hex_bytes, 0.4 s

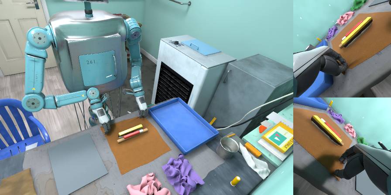R -173 797 645, 4 100 -7, 53 -8 -84, 31, tips 14 24 124, 21 70 125, 4 70 125. L 36 800 772, 2 100 -4, -53 4 85, 0, tips 15 -47 122, 24 -52 125, 3 -53 124. Base. Camera 814, 6 64 77, 100 -9 0

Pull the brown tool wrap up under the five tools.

7FA80F808800800800C5980F8737F17FA7A97ED8007D17F1800800800800800800FFF800800800800800800800800800800800800
